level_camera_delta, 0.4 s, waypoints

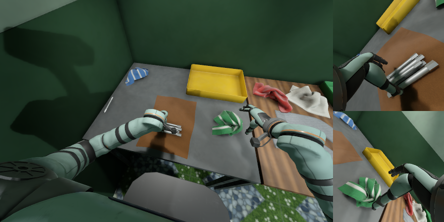R 313 439 260, 0 96 30, 0 -30 96, 81, tips 13 -10 103, 18 89 104, 3 90 105. L -25 549 316, 0 100 -1, -20 0 -98, 54, tips 13 5 104, 12 -87 104, 5 -36 62. Base. Head 14 49. Camera 1382, -2 81 58, 100 3 0

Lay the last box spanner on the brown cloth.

R500500500500500500500t500500500i500500500m500500500 L426487540500448501507t500505500i500499500m500500500 B500500500 E499500
